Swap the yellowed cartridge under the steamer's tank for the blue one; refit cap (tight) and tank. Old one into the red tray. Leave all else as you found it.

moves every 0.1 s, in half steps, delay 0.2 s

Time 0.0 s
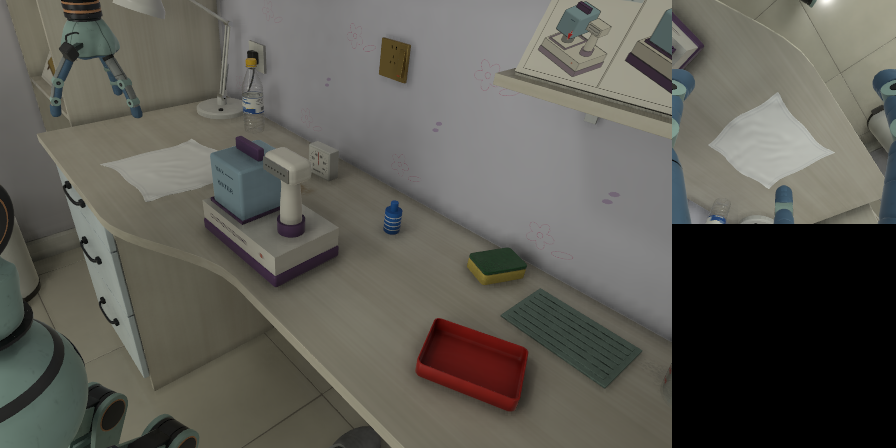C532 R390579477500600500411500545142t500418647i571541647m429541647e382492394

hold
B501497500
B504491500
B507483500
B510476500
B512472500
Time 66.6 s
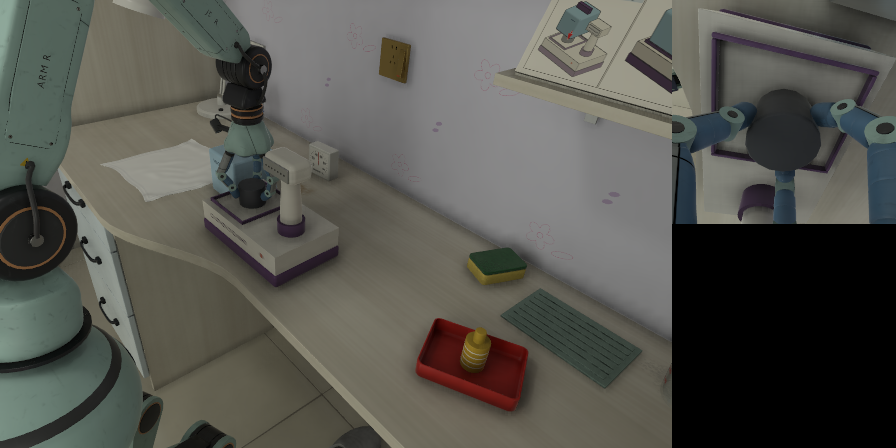C532 R459620471501600500597499523048t500468645i527516645m472517646e418501418

R498500499500602500500
R498500499502600501500
R497500498502600501500
R497500498499600502500
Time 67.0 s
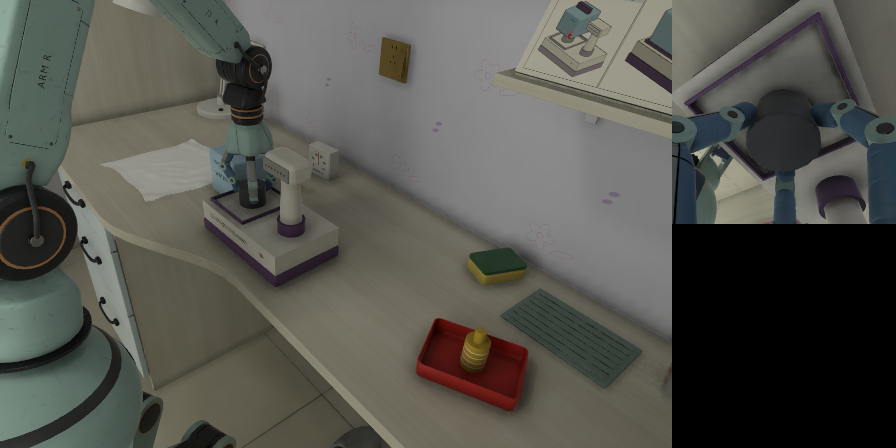C532 R459620471501600500581500441048t500468645i527516645m472517646e418501418

R497500501499598502500m533477479
R497500501500584500500
R496500500500564500500
R497500501500550500500
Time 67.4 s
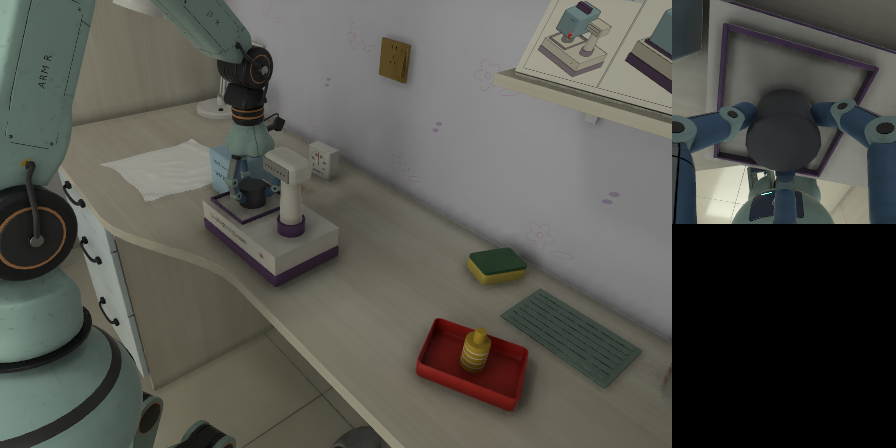C532 R459620471501600500526500403048t500468645i528515645m473518646e418501418

R497500501500540500500
R497500501500532500500i464484480m531475480
R497500501500526500500
R499500502500518500500
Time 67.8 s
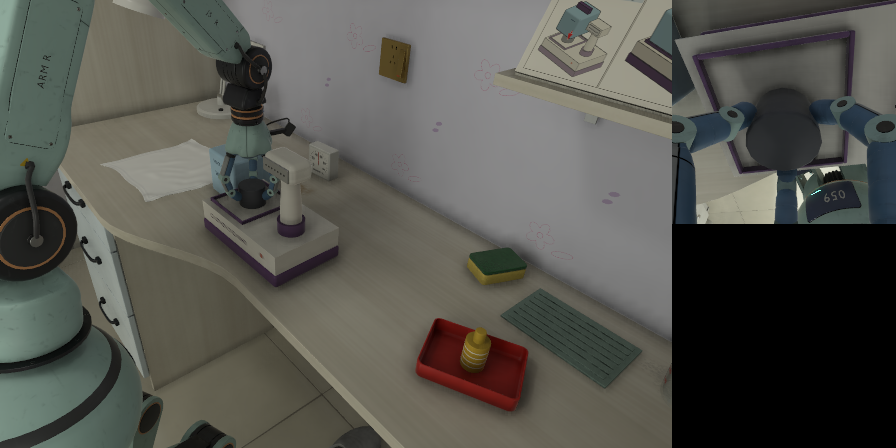C532 R459620471501600500501500400048t500468645i529514645m474519645e418501418

R499500502502512501500
R497498501502510501500i463485480m530473480
R499498502500510500500
R499500502500510500500
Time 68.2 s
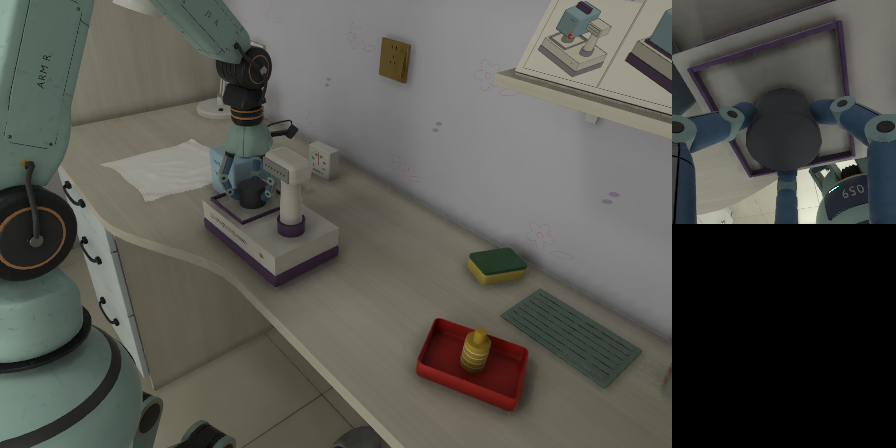C532 R459620470501600500491500400048t500467645i529514645m474519645e418501418

R499500502500510500500i462487480m528472480
R500500500500498500500
Ri460489480m527471480
hold
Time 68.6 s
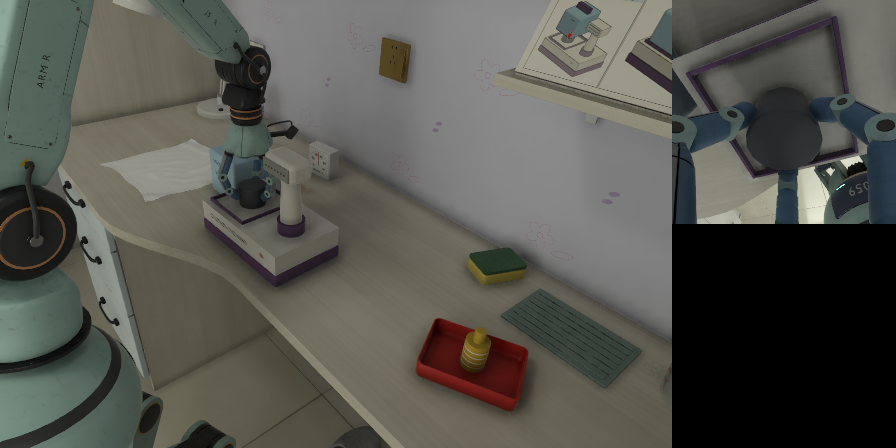C532 R459620471501600500490500401048t500467645i530513646m475519645e418501418

hold
Ri460488479m527470480
Rt500516495i477491491m518483491
R500498500t500501500i497499500m502498500
R500496500t500498500i501501500m499501500
Rt500497500i503502500m497502500
R500492500t500491500i507506500m491504500
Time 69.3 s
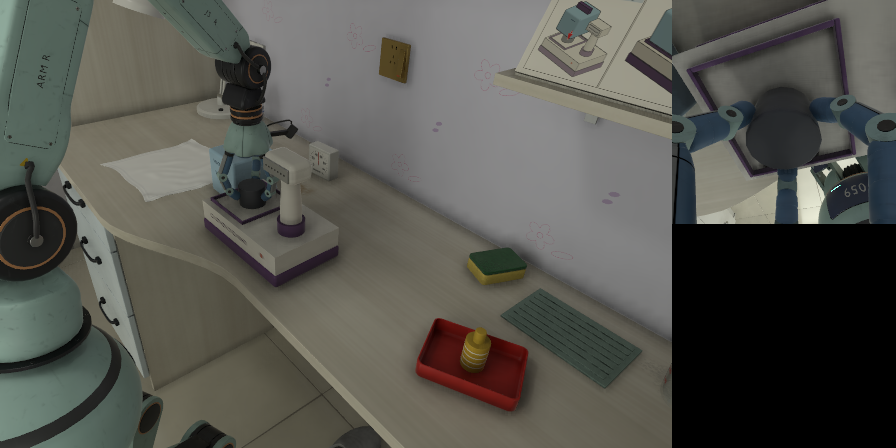C532 R459619470501600500490500401052t500465646i531514646m473520646e418501418

R500478500t500486500i512510500m485505500
R499462502500492500500t500490500i509508500m488504500
R499450506500476500500i505505500m493502500
R495448516500456500500m498500500
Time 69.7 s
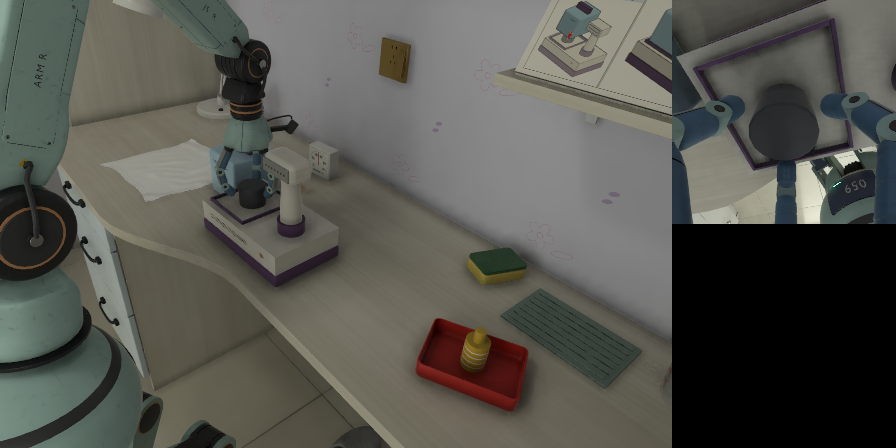C532 R459615471501600500492500400077t500453646i541522646m461524646e416499415

R490454529500434500500
R486464538499422502500
R485474545499416502500
R487482546500416500500
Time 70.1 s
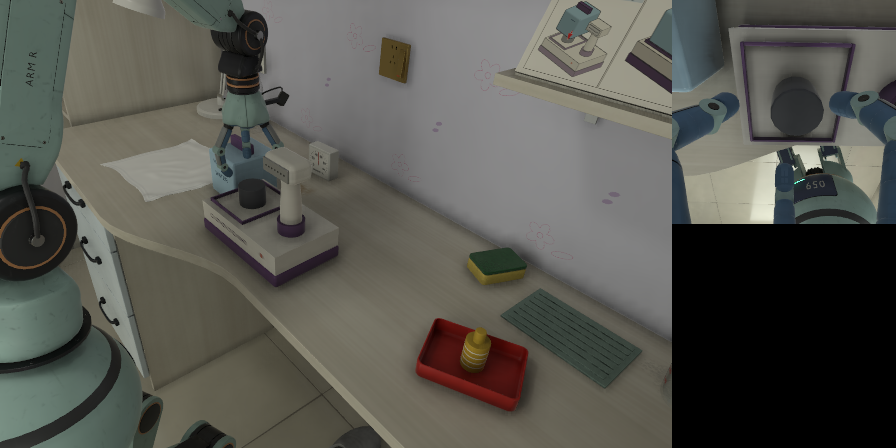C532 R457604476501600500537500407080t500452646i542524646m459524646e414498414

R487488546500416500500
R488490544499418502500
R488494547501416503500
R487496548502418501500
